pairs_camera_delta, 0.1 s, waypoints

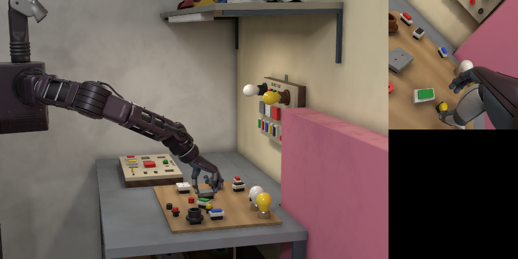R 36 181 1669, 2 98 19, 98 -6 19, 42, tips 12 12 104, 20 67 105, 5 66 105, -8 34 55, -18 33 50. Base. Camera 564, -2 -98 -18

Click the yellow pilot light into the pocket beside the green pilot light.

position x=+5 y=+9 z=-14 rotation rx=-0.3 ry=+0.6 rz=+0.1 grip=+1 thumb thumb_x=+0 thumb_y=+0 thumb_z=+0 index index_x=+0 index_y=+1 index_z=+0 middle middle_x=+0 middle_y=+0 middle_z=+0 ring ring_x=+0 ring_y=+0 ring_z=+0 little little_x=+0 little_y=+0 little_z=+0 | base forward=+0 left=+0 turn_left=+0.0
